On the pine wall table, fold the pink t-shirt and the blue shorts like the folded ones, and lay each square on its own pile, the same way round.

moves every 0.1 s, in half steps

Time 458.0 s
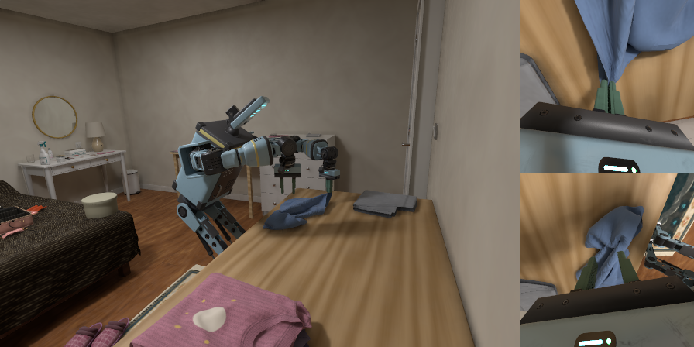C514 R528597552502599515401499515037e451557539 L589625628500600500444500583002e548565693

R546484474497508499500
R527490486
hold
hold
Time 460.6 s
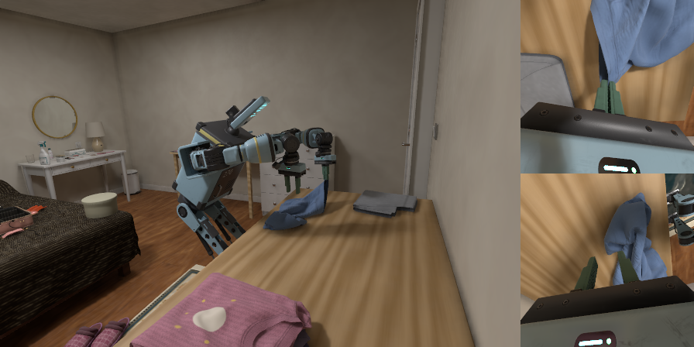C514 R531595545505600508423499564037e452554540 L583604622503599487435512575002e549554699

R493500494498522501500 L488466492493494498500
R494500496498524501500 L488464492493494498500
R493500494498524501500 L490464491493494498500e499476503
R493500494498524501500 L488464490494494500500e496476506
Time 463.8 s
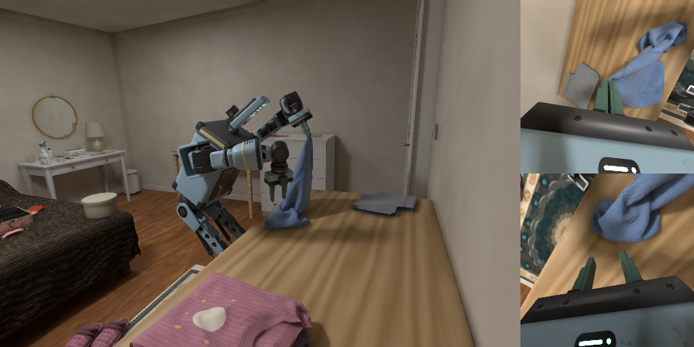C514 R514600539495597522592496539043e440555536 L557542607532582453418549529002e539522706

R491504499508528503500 L490478497495494498500
R491506499508528503500 L492478497495496498500
R493506498505526502500 L492480497495496498500
R494504500505524502500 L493480498495496498500
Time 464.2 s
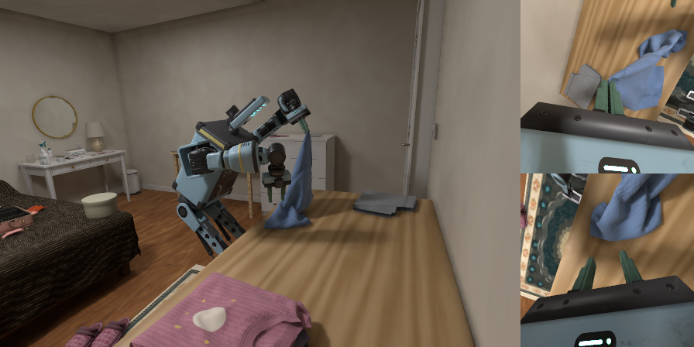C514 R512601538498596528598497519043e437556535 L556538606535580451417551525002e537520706

R494504500506524504500 L493482498495496498500
R494504500505522502500 L494484500497496497500
R493504498505520502500 L494484500497496497500
R494504500505520502500 L496484500497496497500
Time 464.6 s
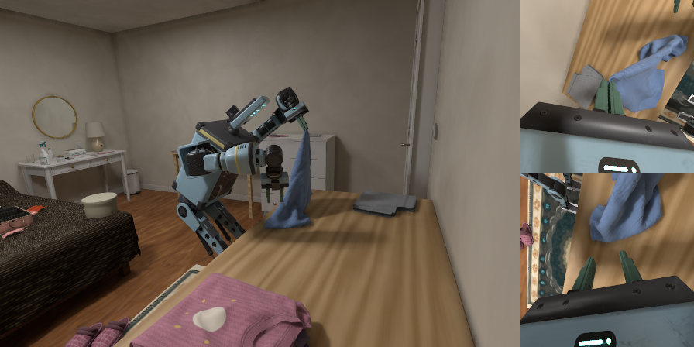C514 R511602538501595532600499502043e434557534 L554534606538578450418553521002e536518706

R496504500505520502500 L495486498497496499500
R496502500504516500500 L496488500497496499500e500502496
R496502500503514501500 L496490500e503506497
L497494499497498499500e502504499
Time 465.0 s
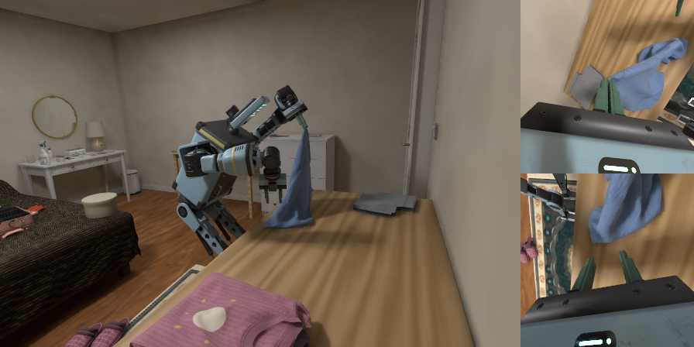C514 R510602538503594534600500490043e432558533 L553532606539577450418554518002e536518705

hold
R500500500500500500500
hold
hold
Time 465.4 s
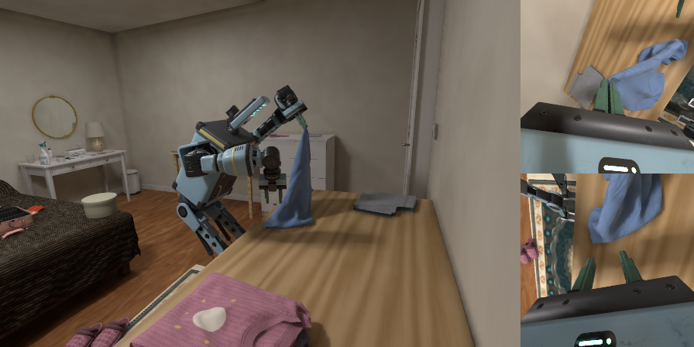C514 R510602538504594534600500490043e432558533 L553532606540577450418554518002e536518705

hold
hold
hold
hold
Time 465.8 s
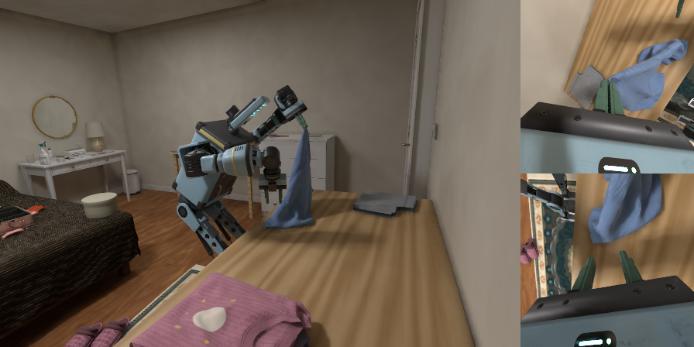C514 R510602538503594534600500490043e432558533 L553532606540577450418554518002e536518705

R503496503 L494500511501502502500
R508492505 L486502525503504503500
R513488506498498501500 L482502532504506505500
R515488505496496501500 L481504535504506505500
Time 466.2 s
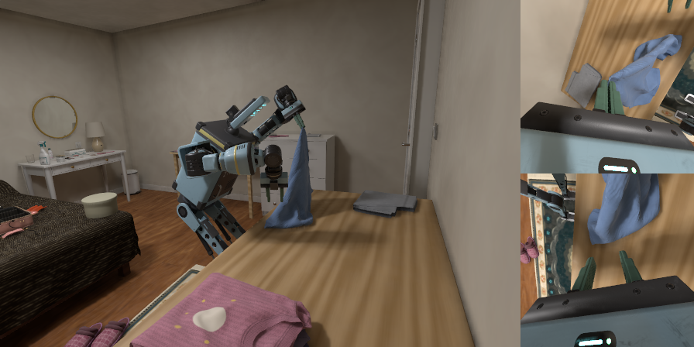C514 R512601539503594533600500491043e434557534 L550533611536579450417551522002e537518709

R517486506496496500500 L478508538504506505500
R518486508 L476512543505506507500
R519486510496498500500 L476514548505508509500
R522486513496496500497 L476516550505508509500
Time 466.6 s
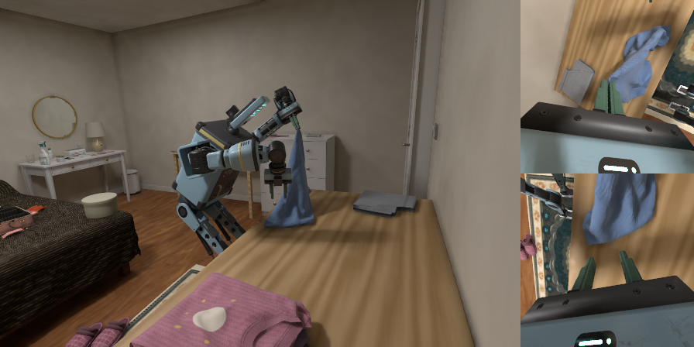C514 R516598541502595530600500494043e438556535 L545535621529582451416547528002e540520717

R525486514496494501500 L476518554507508508500
R525486516496496501500 L477520556507508508500
R528484517496496500500 L475524559510512509500
R529484519496496500500 L476528561512514510500
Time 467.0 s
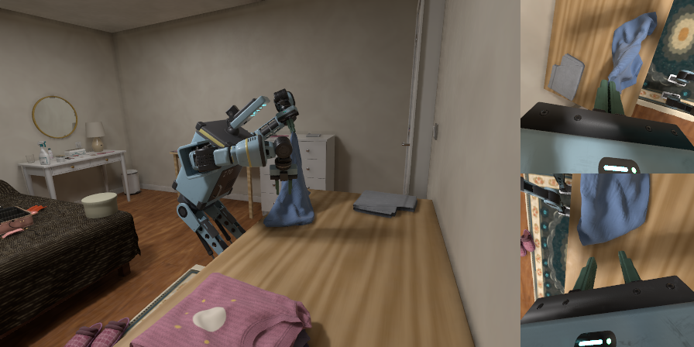C514 R521594544501596527600500497040e444554537 L540540633521587455416540537002e543522726

R531484520496496500500 L479532562515516511500
R534484521494496500500e537480518 L479536564517516511500
R535484523494496500500 L480542565517516511500
R533486526496496500500 L482544565518518513500
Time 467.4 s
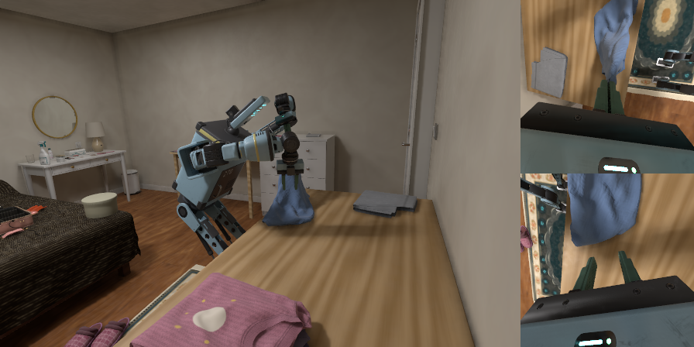C514 R529591549500597524600500500040e451550541 L536549647509593463419528551002e545527735

R532490526496496500500 L485546561518518513500
R532494528496496500500 L486548559517516511500
R528496528496498500500 L488548554516516509500
R524498529496498500500 L490546551516516507500
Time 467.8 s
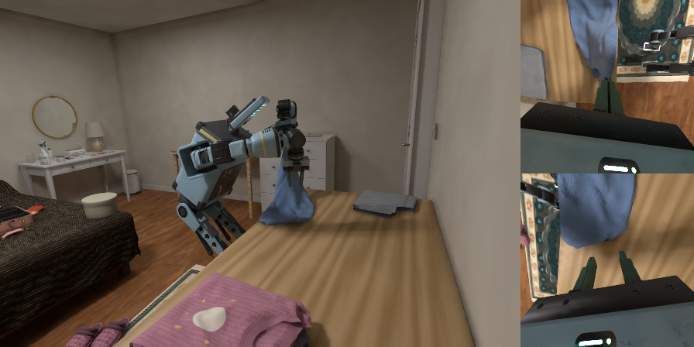C514 R535590555499598520600500502040e458548545 L534559659499597474424516563002e547534743

R523500527496496500500 L490544547513514506500
R522500528496496500500 L493544543512514504500
R519500527496496500500 L494542541512514504500
R518500525496496500500 L495540536510512505500
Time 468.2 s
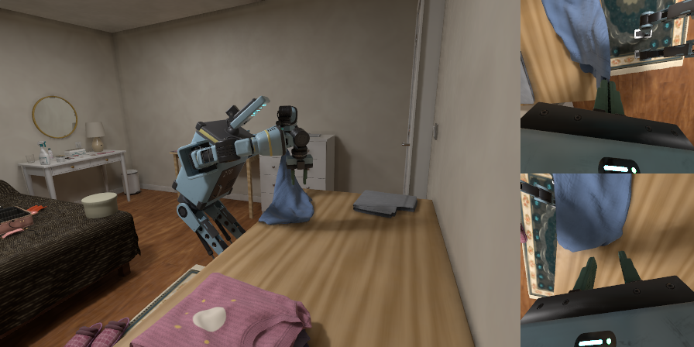C514 R539590561499599517600500505040e463548548 L532569668493598483431508572002e548540749

R518500523496498500500 L495538532510510505500e500516517
R515500522496498500500 L498536529510510505500e500514517
R512500519497498499500 L499530524508510503500
R508500516497498499500 L499524520505508502500
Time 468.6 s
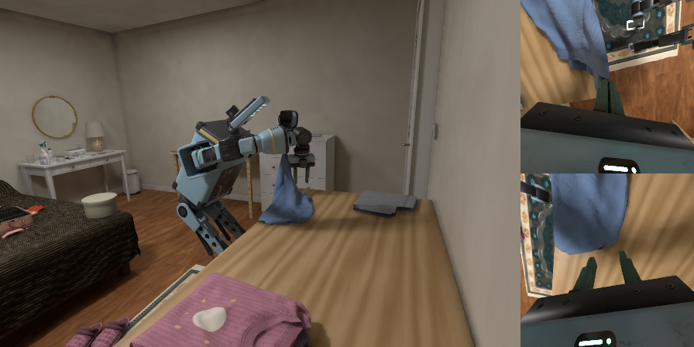C514 R542590566499599514600500507040e466547550 L531576674490599490436501577002e549543753

R504500509 L498516511504504500500
L500504504
R500500500
hold
hold
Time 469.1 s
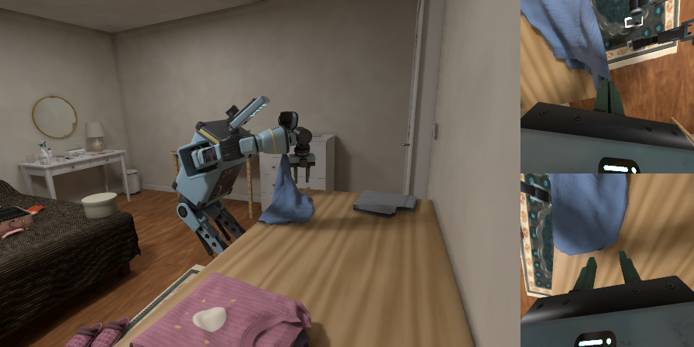C514 R543590567499599514600500507040e467547551 L531577675490599491437500578002e549544753

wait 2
L500500500
R501500504
R510506522500494500500
R519512544500488500500
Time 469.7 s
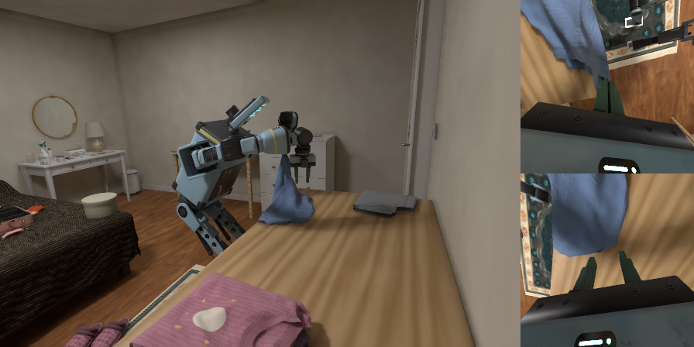C514 R544591570499599514599500510040e468547552 L531577675490599491437500578002e549544753

R526516561497484499500
R530518568497480499500
R531522576497478499500
R533526581497476497503
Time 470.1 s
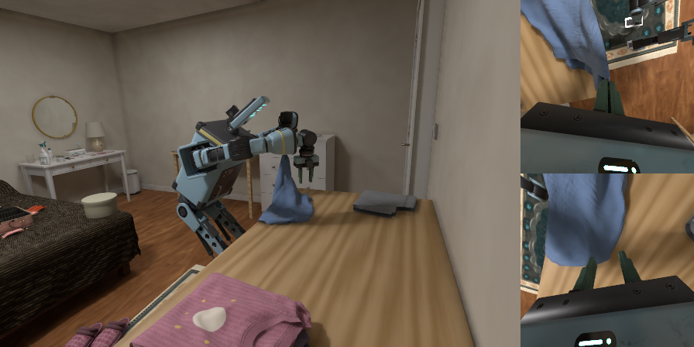C514 R551595585498599512597499525040e476548558 L531577675490599491437500578002e549544753

R535530585495474498500e545504551
R534532588496472500500
R532532588497470499500
R530536585497468497500
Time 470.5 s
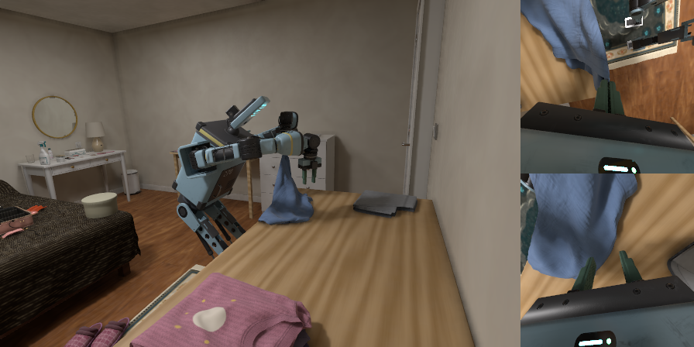C514 R558602604496600508589500545043e486550570 L531577675490599491437500578002e549545753

R527538582495468498500
R523538577495468498500
R520540569497472497500
R518540564497476497500
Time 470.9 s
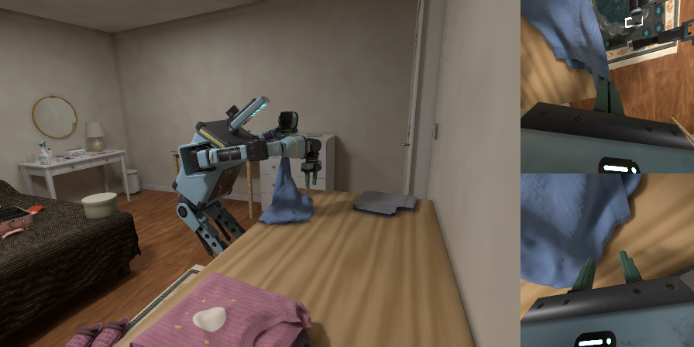C514 R563611620497600504577500564043e494555583 L531577675490599491437500577002e549545753

R514540559497478497500
R508538555497480497500
R505536547499482496500
R503534542499484496500
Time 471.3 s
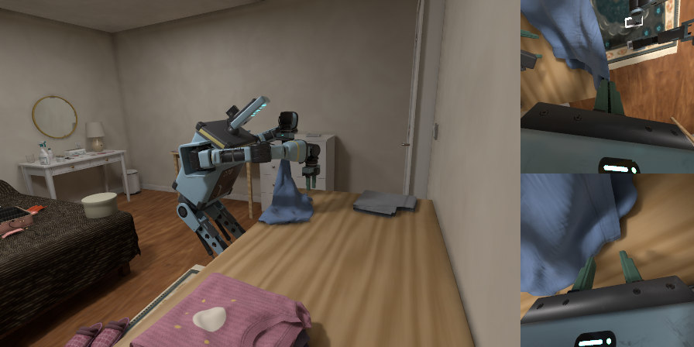C514 R564619631498600502567500574043e497559592 L531577675490599491437500578002e549545753

R500532534499486496500
R500530528499488498500
R499526524497488499500
R498520518497490499500
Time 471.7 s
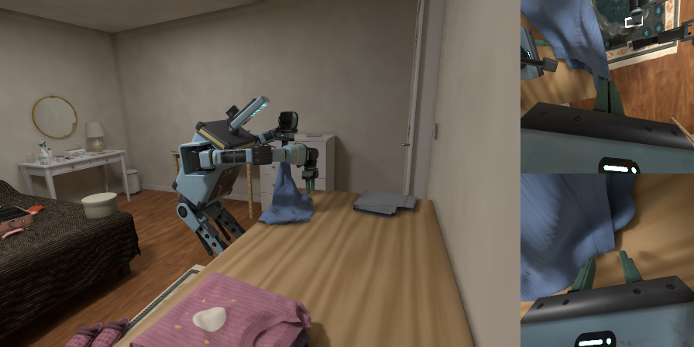C514 R564625637500600500559500580043e499562596 L531577675490599491437500578002e549545753

R497512510
R499504503
hold
hold
R499502503
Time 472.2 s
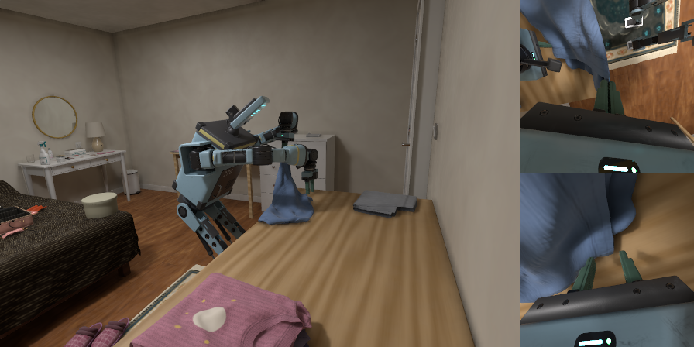C514 R564626638500600500559500581043e499563597 L531577675490599491437500578002e549545753

R500504504500504500500
R500508504
R500512504500504500500
R500516506500506500500
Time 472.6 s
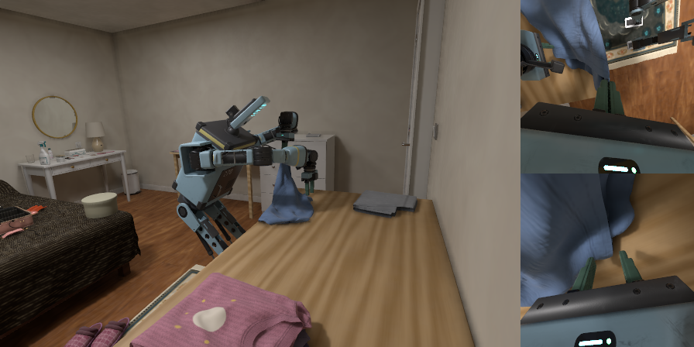C514 R564628639500600500561500579043e499564597 L531577675490599491437500577002e549545753

R500518504500508500500
R501522502
R501526502502504499500
R501528502
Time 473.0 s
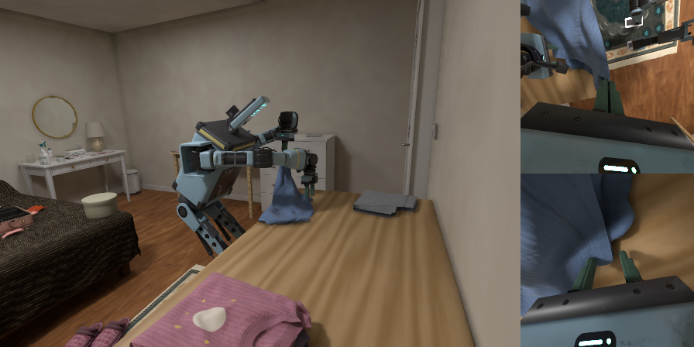C514 R564633639500600501564500577043e499567598 L531577675490599491437500577002e549545753

R500528500
R500526500
R500522500
R500512500
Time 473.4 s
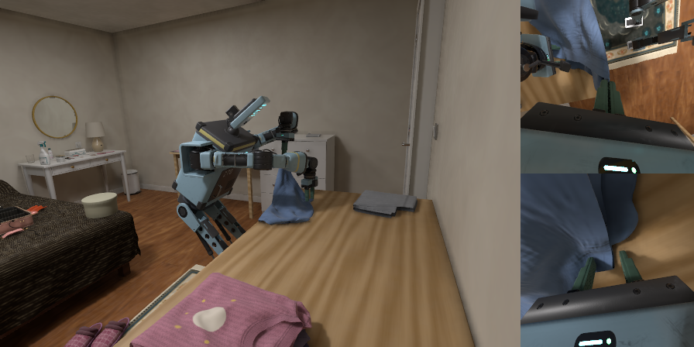C514 R564637639500600501564500577043e499570598 L531577675490599491437500578002e549545753

hold
hold
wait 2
R500506500500500500495
R500506500500500500489
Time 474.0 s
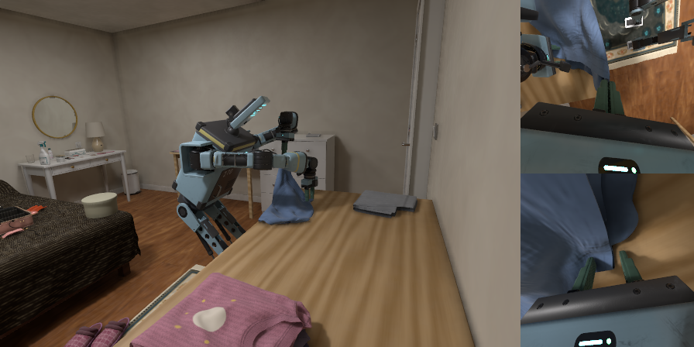C514 R564637639500600500564500577039e500570599 L531577675490599491437500578002e549545753

hold
R501506502499498498490
R501506502499500498490
R501506502502500499500
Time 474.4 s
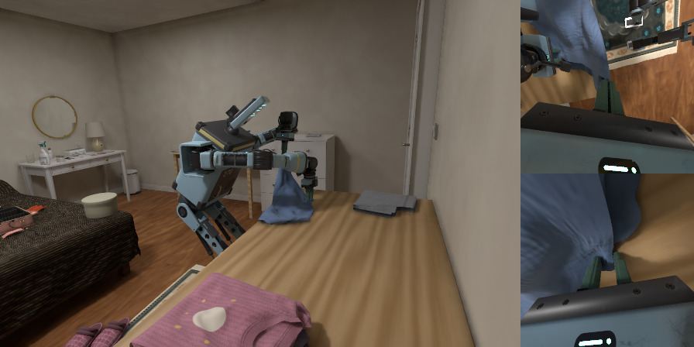C514 R564637639500600499564501577023e500570599 L531577675490599491437500578002e549545753

hold
hold
R500506500500500500495
hold
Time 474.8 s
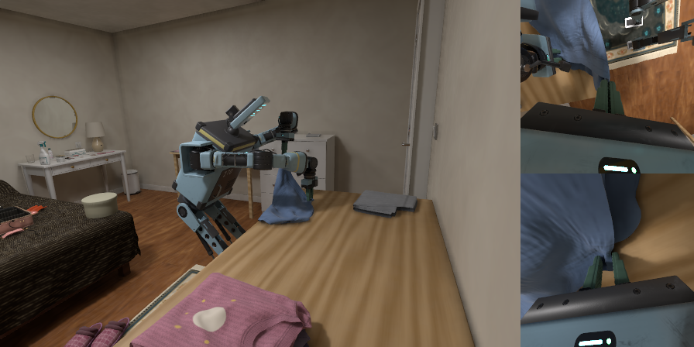C514 R564637639500600500564500577019e500570599 L531577675490599491437500577002e549545753

R501506502500500500492
hold
hold
R498506501502500499495
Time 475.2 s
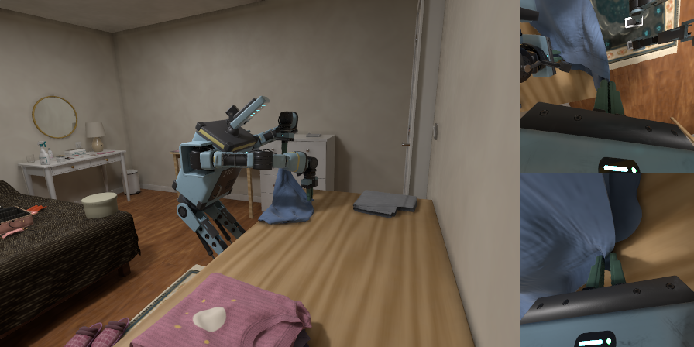C514 R564637639500600500564500577012e500570599 L531577675490599491437500578002e549545753

hold
hold
hold
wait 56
R497492499 L502498499
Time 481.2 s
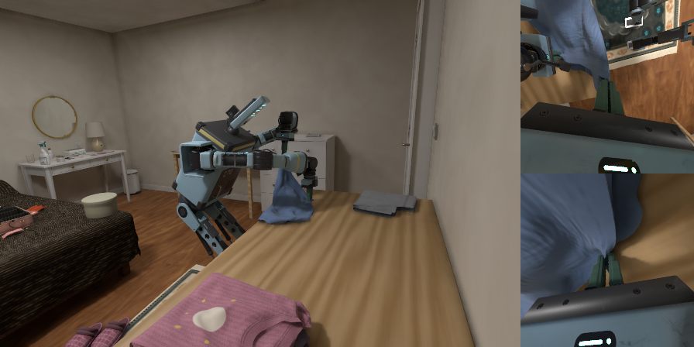C514 R564637639501600500564499577007e499570598 L531577675490599491437500577002e549545753

R497480497500504500500 L502496499500498500500
R498468494500506500500 L502494499502498499500
R495462493501506502500 L500494500502498499500
R495458491500506500500 L500494500502498499500
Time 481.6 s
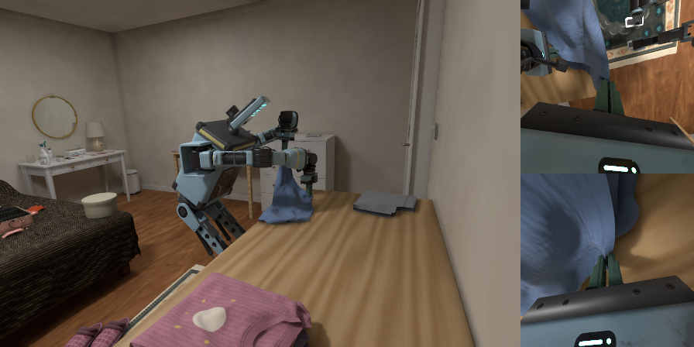C514 R563630638500600500567500574006e499566596 L532576675490599492436500576002e549544753

R494456490500508500500 L502494499502496499500
R491452488500508500500 L502494499502496499500
R490450485500508500500 L500494500501496497500
R485448484501508502500 L500492500501496497500
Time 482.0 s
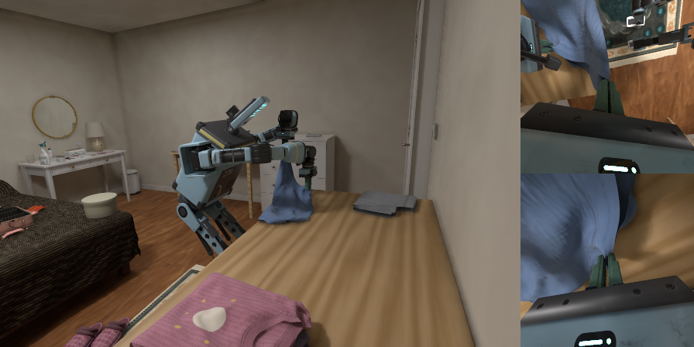C514 R561620635500600500571500570006e498560592 L532575675492599492433500574002e548543752

R485446482501510502500e490460478 L502490499501496497500
R484444480500510500500e488456479 L502490499504496499500
R483442479500510500500e484462474 L502490499504496499500
R481440477500514500500e483468472 L502490499502494499500
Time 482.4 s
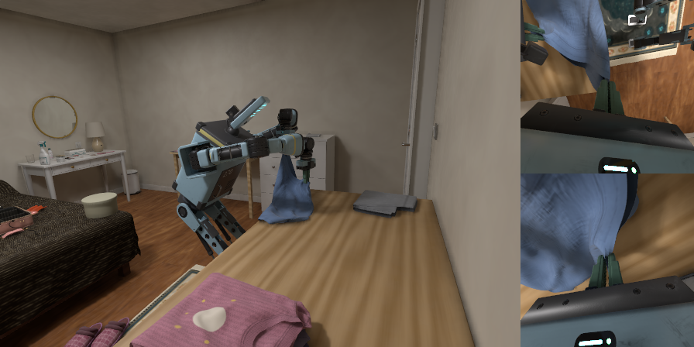C514 R558607631500600500577500564006e495552587 L532573674493600494431500572002e548541751

R477440473500522500500 L503488501501494497500
R469436469501530502500 L503486501503492497500
R461432466501534502500 L502486499503490497500
R451430461500536500500 L502484499504490499500
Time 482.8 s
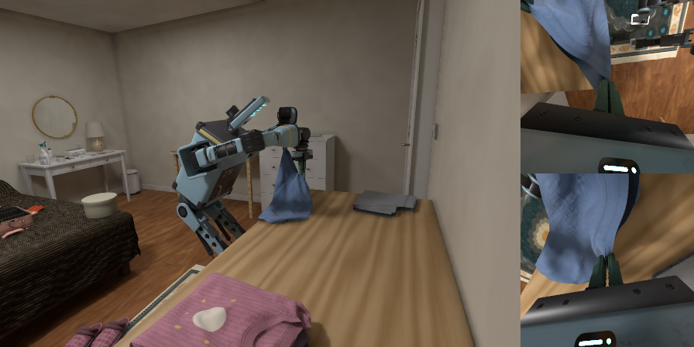C514 R550593624500600500589500546006e489544579 L533570675496600495426500568002e548539750

R445430457500538500500 L503484501504490499500
R439430457501538502500 L503484503503490497500
R436434456501538502500 L503484503505490496500
R435440459501538502500 L503484503503490497500
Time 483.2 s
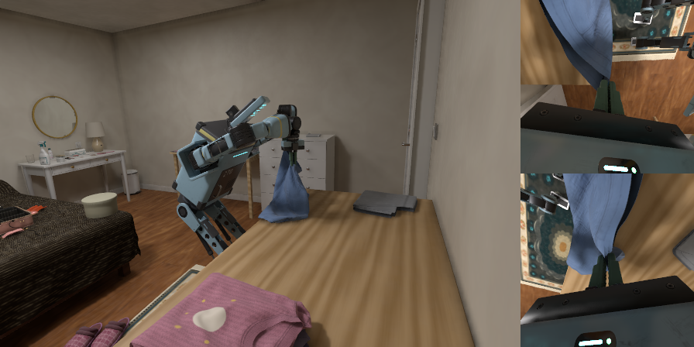C514 R537579614500600500598500519006e478535568 L534566675498600498422500562002e547536749

R436446460501538502500 L503486501503490497500
R440456465501536502500e443468464 L503490501504490499500
R441464469500534500500 L503494501504490499500
R448474475500530500500 L502498499502492499500
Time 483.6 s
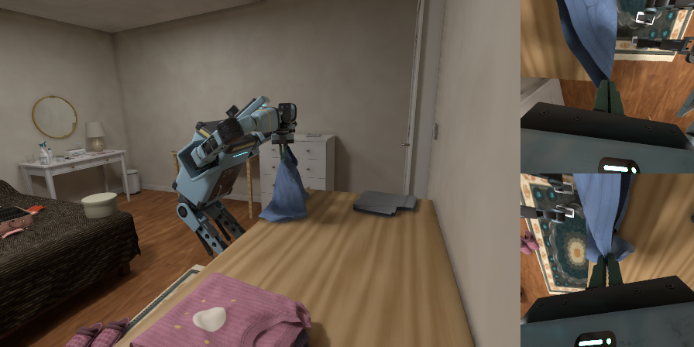C514 R524570607501600500600499492006e466528559 L534565675500600500417500556002e546534748

R452482480501524502500 L500498500502492499500
R455486483501520502500 L500500500502492499500
R456486485500518500500 L500500500500492500500
R459488488500516500500 L500500500500494500500
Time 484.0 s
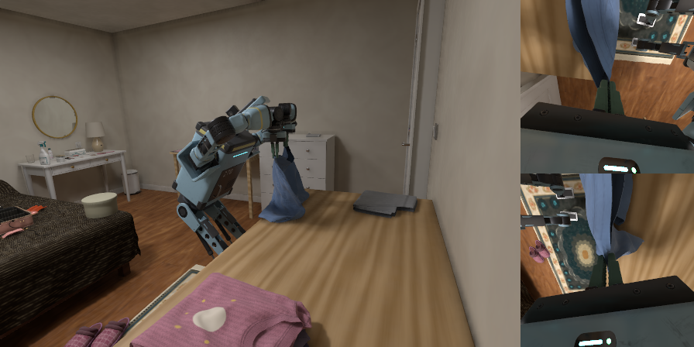C514 R514567603501600500597499477006e457526554 L534565675500600500414500552002e546534747

R460490490501516502500 L501498502500494500500
R462492491501516502500 L501500502500494500500
R465494492500514500500 L500500500500494500500
R467494493500512500500 L500500500500494500500
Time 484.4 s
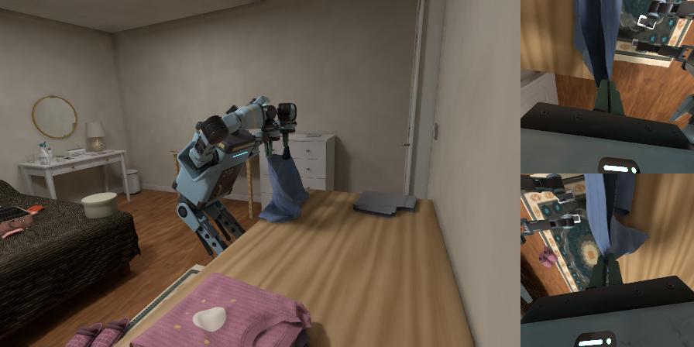C514 R506565602501600500594499467006e450525551 L534565675500600500412500548002e546533748

R468494495501512502500 L500498500500494500500
R471496498501512502500 L500500500500494500500
R476498499500510500500
R478498500500508500500 L500500500500496500500
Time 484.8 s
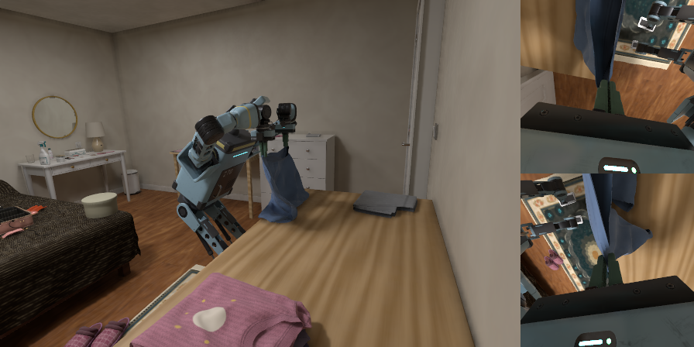C514 R500565601500600500591500459006e445525549 L534565675500600500411500545002e546533748

R480498499500508500500
hold
hold
R500500500
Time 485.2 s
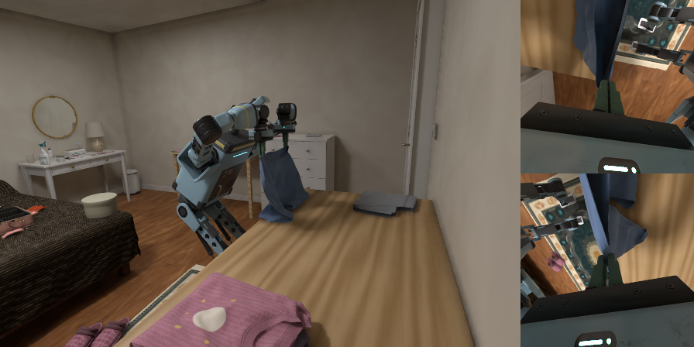C514 R498565601500600500590500456006e443525548 L534565675500600500410500544002e546533748

hold
hold
hold
hold
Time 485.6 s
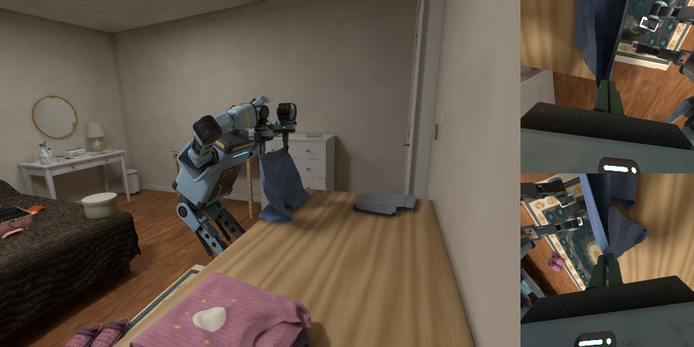C514 R498565601500600500590500457006e443525548 L534565675500600500410500544002e546533748

hold
B497498500
B490493500
B480485500
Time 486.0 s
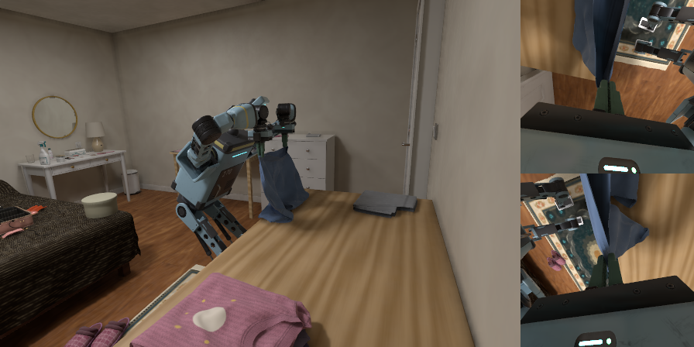C514 R496565600500600500590500457006e442525548 L532565675499600500410499544002e544533748

B471477499
L491496499 B464471499
B461469499
B461469499
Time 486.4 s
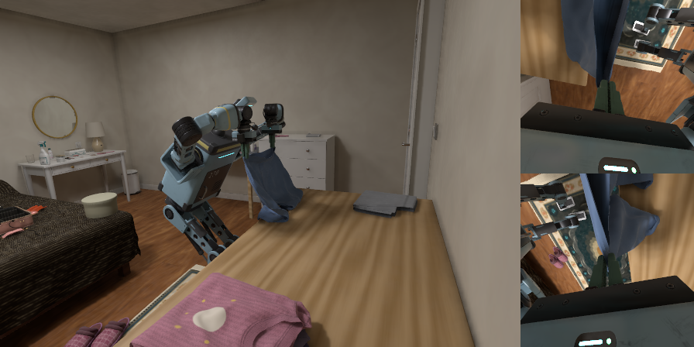C514 R475565596500600500590500456006e423525544 L511565670500600500410500544002e526533743

B464472499
B471477499
B480484499
B490492500
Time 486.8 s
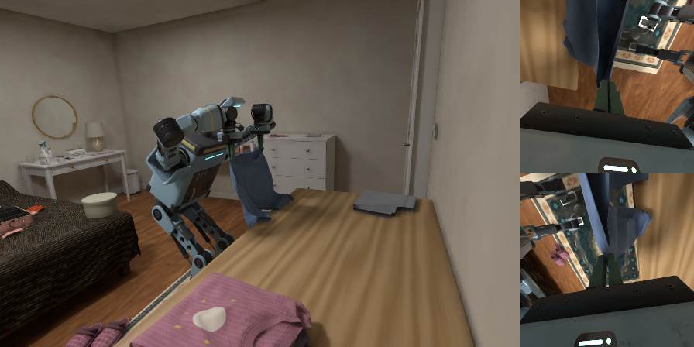C514 R460565592501600500590499456006e407525540 L497564666500600500410500544002e510533739

B498497500
B501497500
B501493500
B500488500
